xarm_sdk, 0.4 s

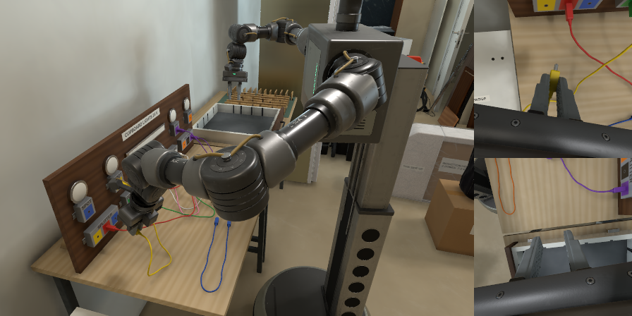R 403 -469 1101, 4 27 -96, 99 -12 0, 32. L 620 321 981, 38 -22 -90, -50 -87 0, 12. Base. Camera 297 962 1572, 6 -87 -49, -100 -6 0
right.set_servo_cartesian([403.1, -469.0, 1100.8, 179.8, -15.8, 83.3])
right.set_gripper_position(246)
left.set_servo_cartesian([619.7, 321.4, 981.4, 179.9, -25.7, -29.8])
left.set_gripper_position(92)
base.move(0.0, 0.0, 0.0)

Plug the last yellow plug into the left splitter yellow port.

right.set_servo_cartesian([403.2, -468.8, 1101.0, 179.8, -15.9, 83.3])
left.set_servo_cartesian([693.5, 296.6, 930.3, 180.1, -26.3, -12.8])
left.set_gripper_position(0)
base.move(0.1, 0.0, 0.0)
